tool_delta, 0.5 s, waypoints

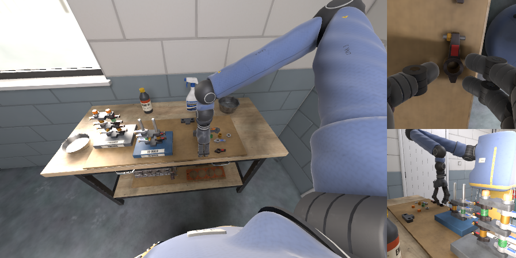R 46 608 433, -1 100 -1, 11 -1 -99, 29, tips 0 -27 176, 15 25 178, -15 25 178. Base. Head -15 45. Camera 656, 0 72 70, 100 0 0

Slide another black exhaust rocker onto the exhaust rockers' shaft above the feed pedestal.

R500499514500500500501t500500500i500500500m500500500 B500500500
